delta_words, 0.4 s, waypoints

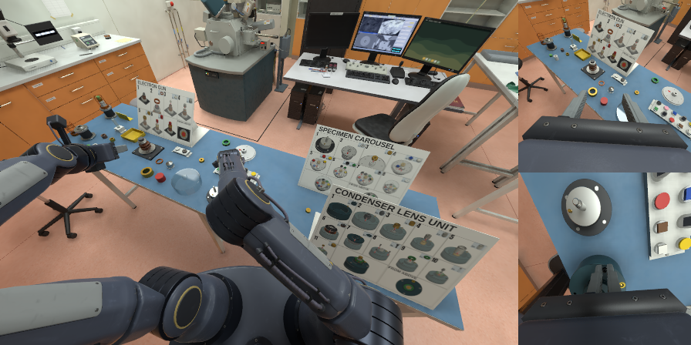R -96 660 415, 1 100 0, 55 0 84, 8. L -473 396 418, -20 58 79, 97 0 24, 66. Base. Camera 727, 0 77 64, 100 0 0

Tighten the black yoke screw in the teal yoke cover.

R right 0 ccw 6 open 15 L left 1 down 1 tipaway 0 B500500500
